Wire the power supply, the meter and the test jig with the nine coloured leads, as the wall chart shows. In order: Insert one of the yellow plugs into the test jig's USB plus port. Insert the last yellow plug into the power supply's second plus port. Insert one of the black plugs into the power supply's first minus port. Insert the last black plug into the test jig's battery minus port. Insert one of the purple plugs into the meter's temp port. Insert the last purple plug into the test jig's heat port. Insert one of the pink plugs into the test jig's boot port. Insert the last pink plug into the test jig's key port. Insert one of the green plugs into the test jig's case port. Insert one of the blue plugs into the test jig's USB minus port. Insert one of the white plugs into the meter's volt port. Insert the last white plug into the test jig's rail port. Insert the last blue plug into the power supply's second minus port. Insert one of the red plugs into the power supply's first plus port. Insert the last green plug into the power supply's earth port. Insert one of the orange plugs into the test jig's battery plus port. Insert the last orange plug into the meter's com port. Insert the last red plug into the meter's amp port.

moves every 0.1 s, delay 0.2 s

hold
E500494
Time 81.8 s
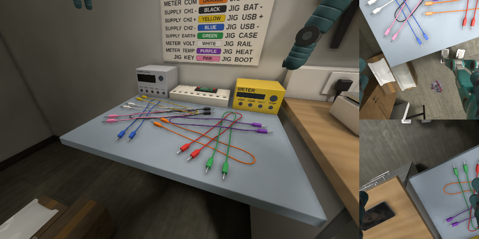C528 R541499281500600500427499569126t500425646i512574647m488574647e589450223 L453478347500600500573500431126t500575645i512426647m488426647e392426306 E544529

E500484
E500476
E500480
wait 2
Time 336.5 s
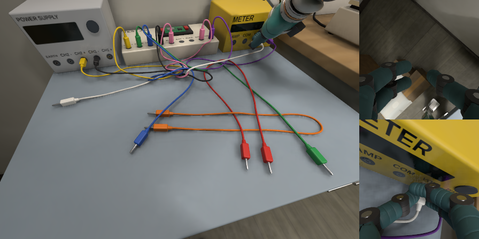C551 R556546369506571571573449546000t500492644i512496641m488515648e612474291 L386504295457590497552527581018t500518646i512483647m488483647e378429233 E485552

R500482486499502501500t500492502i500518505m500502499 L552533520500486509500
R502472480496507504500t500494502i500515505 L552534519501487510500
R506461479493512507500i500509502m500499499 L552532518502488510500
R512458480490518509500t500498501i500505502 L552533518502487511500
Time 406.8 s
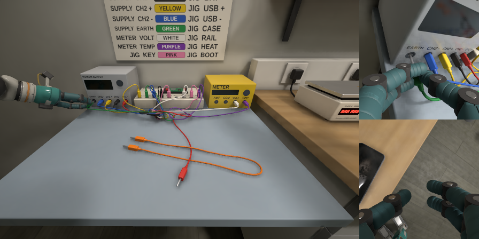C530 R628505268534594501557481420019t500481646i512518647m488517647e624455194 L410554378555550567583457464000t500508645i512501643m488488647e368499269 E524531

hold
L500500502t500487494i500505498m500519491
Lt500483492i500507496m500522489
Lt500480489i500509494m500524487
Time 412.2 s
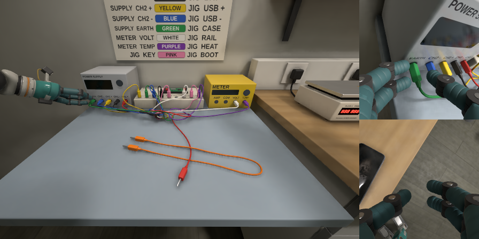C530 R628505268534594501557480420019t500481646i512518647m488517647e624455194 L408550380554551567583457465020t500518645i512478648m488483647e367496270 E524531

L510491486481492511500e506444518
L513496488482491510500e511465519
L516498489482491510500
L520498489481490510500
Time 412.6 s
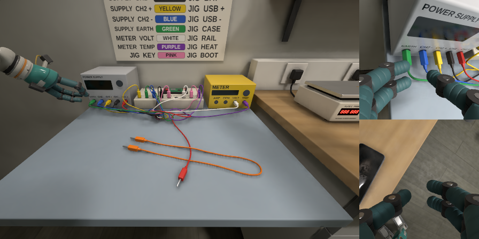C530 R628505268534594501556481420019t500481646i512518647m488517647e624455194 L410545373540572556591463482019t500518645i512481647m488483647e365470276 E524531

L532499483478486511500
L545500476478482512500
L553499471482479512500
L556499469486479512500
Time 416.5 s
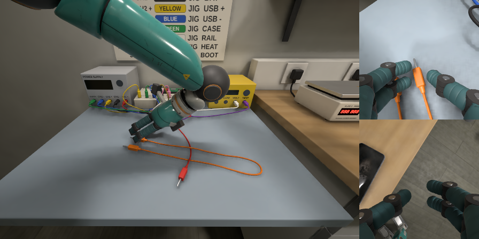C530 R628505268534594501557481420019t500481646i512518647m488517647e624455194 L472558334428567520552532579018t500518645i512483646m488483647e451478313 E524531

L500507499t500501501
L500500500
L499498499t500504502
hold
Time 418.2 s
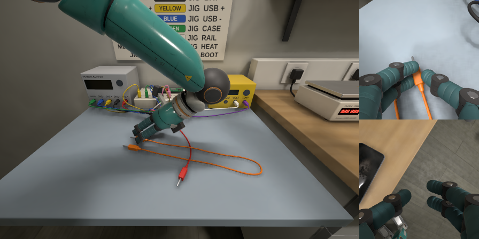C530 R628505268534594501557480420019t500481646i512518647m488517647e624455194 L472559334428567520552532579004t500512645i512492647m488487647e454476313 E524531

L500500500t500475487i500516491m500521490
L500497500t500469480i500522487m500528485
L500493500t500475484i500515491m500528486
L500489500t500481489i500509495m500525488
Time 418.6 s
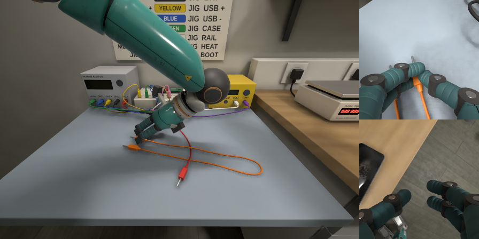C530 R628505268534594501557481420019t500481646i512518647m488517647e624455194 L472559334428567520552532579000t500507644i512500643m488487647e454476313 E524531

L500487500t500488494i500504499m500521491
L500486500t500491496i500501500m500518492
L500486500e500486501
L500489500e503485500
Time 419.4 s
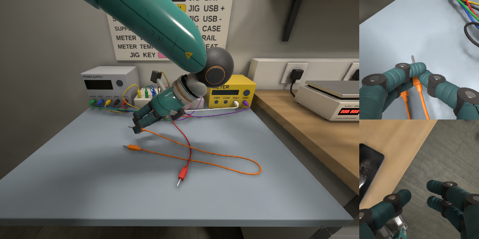C530 R628505268534594501557481420019t500481646i512518647m488517647e624455194 L472550334428567520552532579000t500507644i512500643m488487648e453468314 E524531

hold
Li500487503
Li500486502
Li500485503
Li500484502
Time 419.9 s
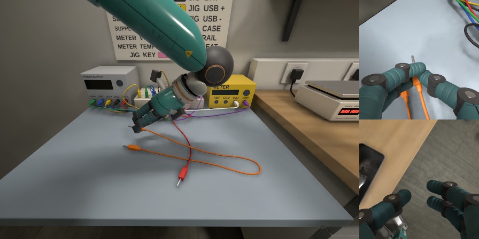C530 R628505268534594501557481420019t500481646i512518647m488517647e624455194 L472550334428567520552532579000t500507644i512498643m488487648e453467314 E524531

Li500483502
Li500483501
Li500483500
Li500487499
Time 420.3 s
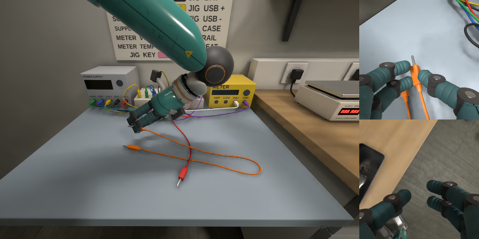C530 R628505268534594501557481420019t500481646i512518647m488517647e624455194 L472550334428567520552532579007t500507644i512479647m488487648e453467314 E524531

hold
hold
hold
L501490501501499496500
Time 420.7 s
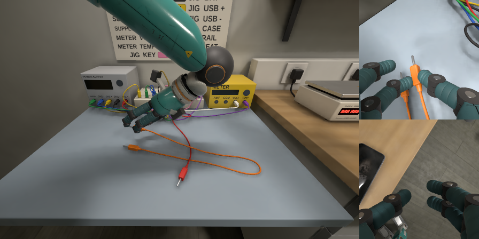C530 R628505268534594501557481420019t500481646i512518647m488517647e624455194 L472550334428567520552532579015t500507644i512462646m488487648e453467314 E524531

L502477504503498491500
L504463511505497483500
L506458518506495476500
L510461527506492470500
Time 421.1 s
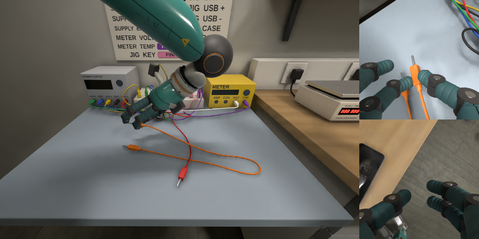C530 R628505268534594501557481420019t500481646i512518647m488517647e624455194 L472545335432571521553527580016t500507644i512461646m488487648e450463314 E524531

L513470533506491467500
L515482537505490466500
L516491541504489464500
L517498542502489464500
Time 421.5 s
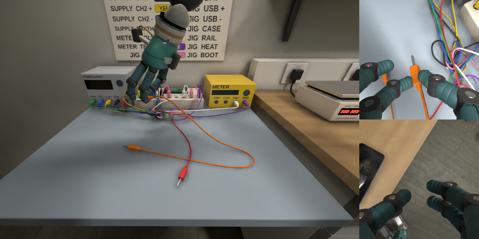C530 R628505268534594501557481420019t500481646i512518647m488517647e624455194 L478530345464591522550498587016t500507644i512460646m488487648e431451314 E524531

L517500542501489464500
L516502540500489463500
L514504538498490463500
L511507532497491466500
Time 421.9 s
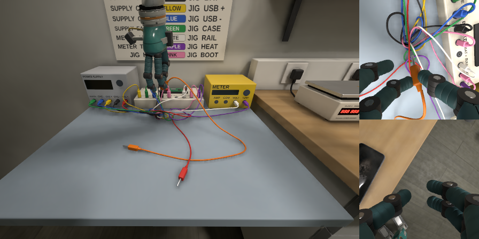C530 R628505268534594501557481420019t500481646i512518647m488517647e624455194 L487528362511597523527475593016t500507644i512460646m488487648e416455313 E524531

L508510525496492470500
L504514515497494478500
L501516507498497487500
L501511502499499494500
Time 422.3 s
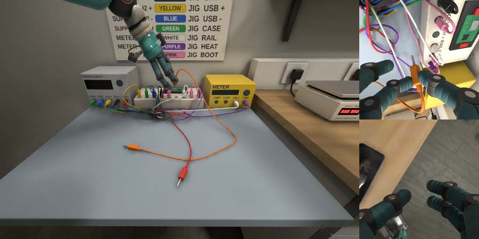C530 R628505268534594501557481420019t500481646i512518647m488517647e624455194 L493529375552582523500473596016t500507644i512460646m488487648e409467311 E524531

hold
hold
L500500499501500500500
hold
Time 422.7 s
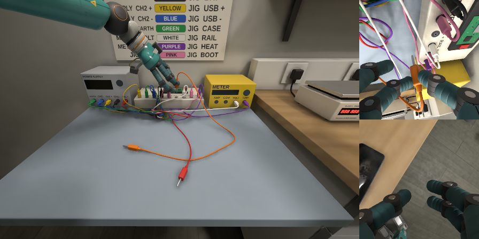C530 R628505268534594501557481420019t500481646i512518647m488517647e624455194 L494533377561575523494475597016t500507644i512460646m488487648e407473310 E524531

hold
hold
L500501504498500500500
L500501508497500500500
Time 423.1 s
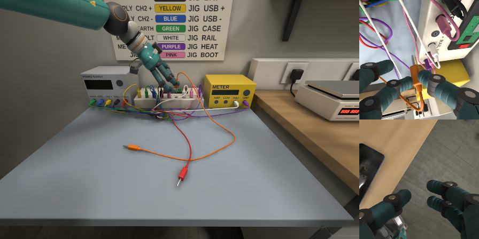C530 R628505268534594501556481420019t500481646i512518647m488517647e624455194 L494533377562575524494474596016t500507644i512460646m488487648e407473310 E524531

L500500512
L499500515
L499501517
L499502517
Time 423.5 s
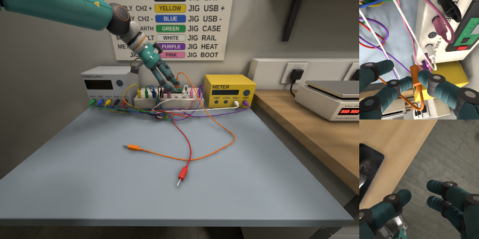C530 R628505268534594501557481420019t500481646i512518647m488517647e624455194 L494533380561576522494477597016t500507644i512460646m488487648e410474311 E524531

L499503515
L499507511
L499509507
L499511503
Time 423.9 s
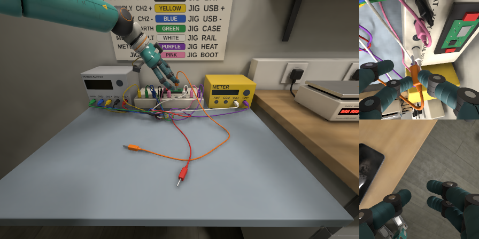C530 R628505268534594501557481420019t500481646i512518647m488517647e624455194 L493534387561576522495477597016t500507644i512460646m488487648e417477313 E524531

L500509501
L500507501
hold
hold
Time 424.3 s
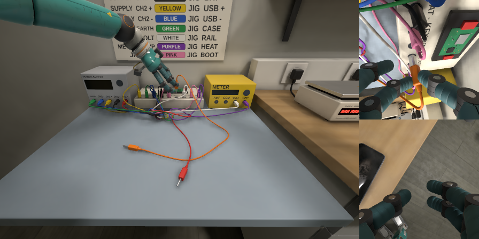C530 R628505268534594501557481420019t500481646i512518647m488517647e624455194 L493538389561576522495477597016t500507644i512460646m488487648e420480313 E524531

L500500500
hold
hold
L500502500
L500503500
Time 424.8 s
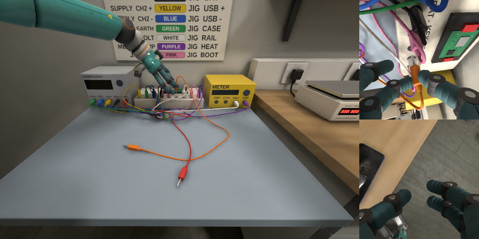C530 R628505268534594501557481420019t500481646i512518647m488517647e624455194 L493539390561576522494477597016t500507644i512460646m488487648e420480313 E524531

L499504500
L499504500
L500505500
L500505500
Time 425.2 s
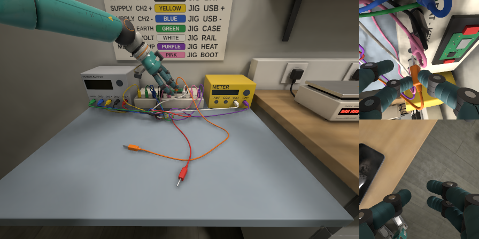C530 R628505268534594501557481420019t500481646i512518647m488517647e624455194 L493540390561576522494477597016t500507644i512460646m488487648e421481313 E524531

L500505500
L500505500
L500506500
L500506500
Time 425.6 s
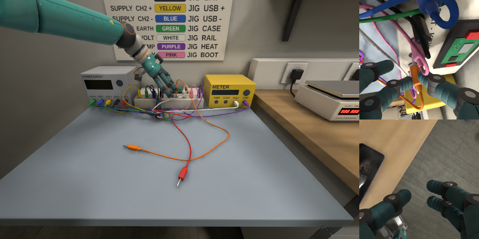C530 R628505268534594501557481420019t500481646i512518647m488517647e624455194 L493542390561576522494477597016t500507644i512460646m488487648e421482313 E524531

L499507499
L500499500
L500498500
hold
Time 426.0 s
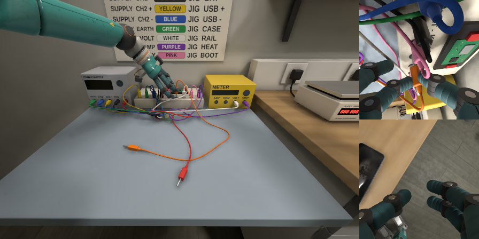C530 R628505268534594501557481420019t500481646i512518647m488517647e624455194 L493543390562575522494476597016t500507644i512460646m488487647e422483313 E524531

R500498500
L500499500
hold
L500499500
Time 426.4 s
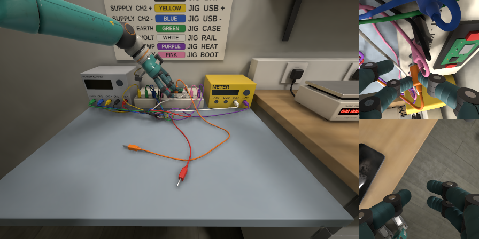C530 R628505268534594501557481420019t500481646i512518647m488517647e624455194 L493542390561576522494477597016t500507644i512460646m488487647e421482313 E524531

L500501500
L500502500
L500504499
L500504500
L499506500
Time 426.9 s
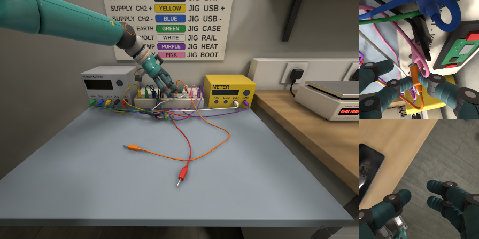C530 R628505268534594501557481420019t500481646i512518647m488517647e624455194 L493543390561576522494476597016t500507644i512460646m488487647e422482313 E524531

hold
hold
hold
L500504500
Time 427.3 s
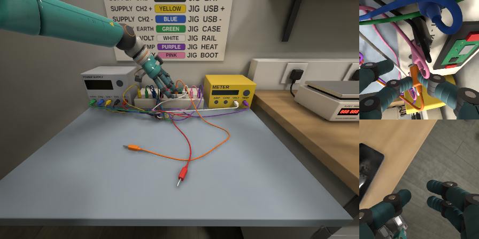C530 R628505268534594501557481420019t500481646i512518647m488517647e624455194 L493543390562575522494476597016t500507644i512460646m488487647e422483313 E524531

L500503499
hold
L499502500
hold
L499501501
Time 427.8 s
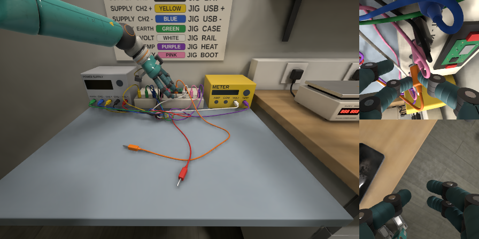C530 R628505268534594501557480420019t500481646i512518647m488517647e624455194 L493543390562576522494476597016t500507644i512460646m488487647e421483313 E524531

L500500502
L501501502
L502500501
hold
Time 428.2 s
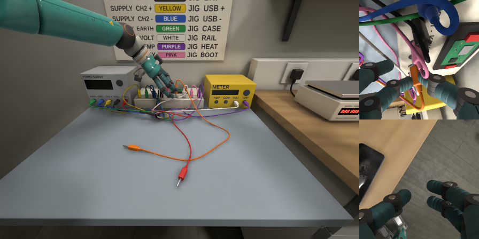C530 R628505268534594501557481420019t500481646i512518647m488517647e624455194 L493543390561576522494477597016t500507644i512460646m488487647e422482313 E524531

L501501499
L500502499
L499503499
L500504500
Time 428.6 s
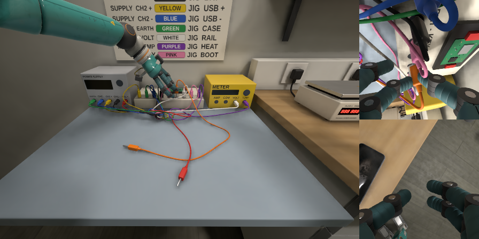C530 R628505268534594501557481420019t500481646i512518647m488517647e624455194 L493543390561576522494477597016t500507644i512460646m488487647e422482313 E524531

L500505500
L500505500
L500505499
L500505499
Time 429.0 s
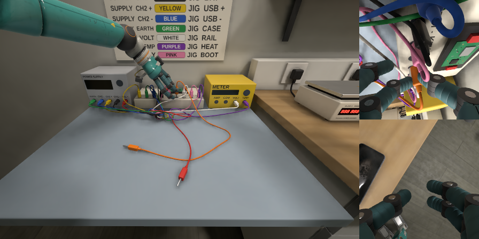C530 R628505268534594501557481420019t500481646i512518647m488517647e624455194 L493544390561576522494476597016t500507644i512460646m488487647e422483312 E524531

L499505500
L500505500
L500505500
L500503500500500499500
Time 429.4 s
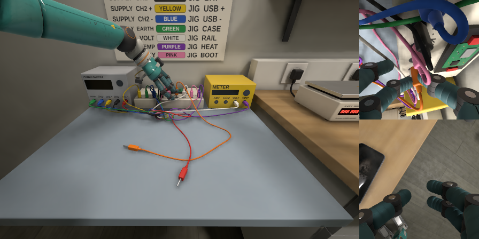C530 R628505268534594501557481420019t500481646i512518647m488517647e624455194 L493545390562576522494476597016t500507644i512460646m488487647e423484312 E524531

hold
L500503500
L500504500
L500505499
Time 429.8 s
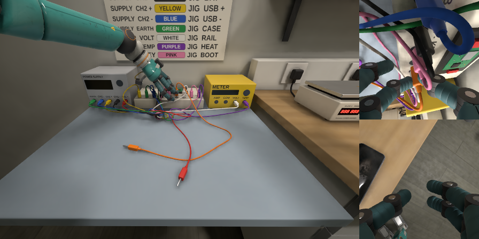C530 R628505268534594501557481420019t500481646i512518647m488517647e624455194 L493546390562575522494476597016t500507644i512461646m488487647e423485312 E524531

hold
L500505500
L500506500500500500500
hold
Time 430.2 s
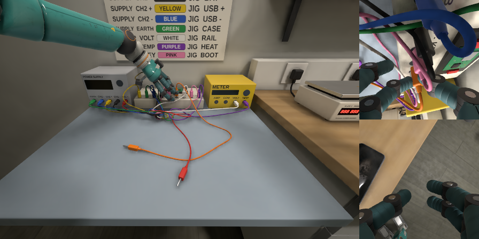C530 R628505268534594501557481420019t500481646i512518647m488517647e624455194 L493546390562575522494476597016t500507644i512461646m488487647e423485312 E524531

hold
L500506499499500500500
L500501501500500500500
hold
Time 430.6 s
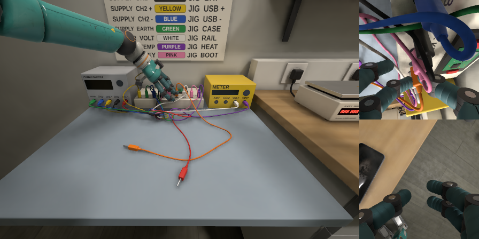C530 R628505268534594501557481420019t500481646i512518647m488517647e624455194 L493546390563574523494476597016t500507644i512461646m488487647e423485312 E524531

hold
L500501500
hold
L500500500
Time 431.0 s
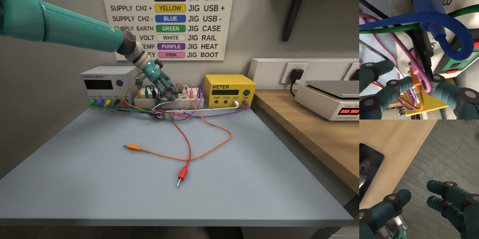C530 R628505268534594501557481420019t500481646i512518647m488517647e624455194 L493546390563574523494476597016t500507644i512461646m488487647e423485312 E524531

L500500500500500501500
L501501500500500502500
L501504500
R500501500 L500507500
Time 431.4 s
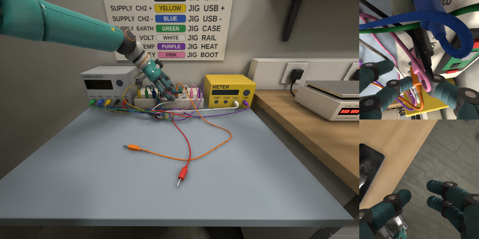C530 R628505268534594501557481420019t500481646i512518647m488517647e624455194 L493546390562575523494476597016t500507644i512461646m488487647e423485312 E524531

L500509500499500501500
L500511500
L500511500
L499512500
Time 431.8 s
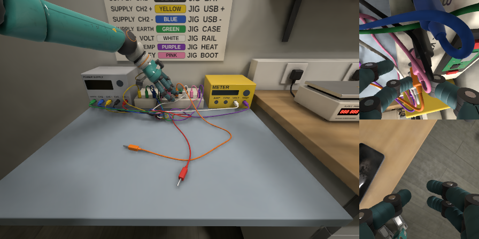C530 R628505268534594501557481420019t500481646i512518647m488517647e624455194 L493546391562575523494476597016t500507644i512460646m488487647e424485312 E524531

L500512499
L500512499
hold
L500509500
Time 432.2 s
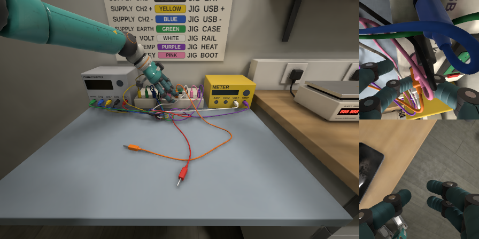C530 R628505268534594501557480420019t500481646i512518647m488517647e624455194 L493548391562575522494476597016t500507643i512461646m488487647e425486312 E524531

hold
hold
L500502500
L500496499
L500495500
